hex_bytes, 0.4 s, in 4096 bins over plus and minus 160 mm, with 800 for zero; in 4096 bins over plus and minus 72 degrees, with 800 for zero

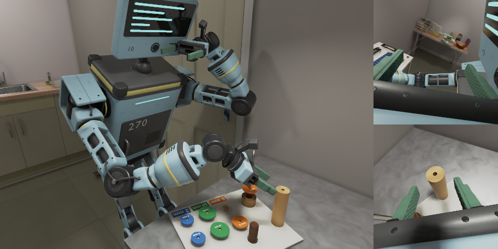R 247 416 586, 82 58 -4, -6 0 -100, 63. L -35 48 824, -59 14 -79, -80 -13 58, 110. Base. Camera 580, 0 35 94, 100 1 0

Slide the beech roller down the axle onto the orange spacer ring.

7DF8098658008008006D8800800800800800800000800800800
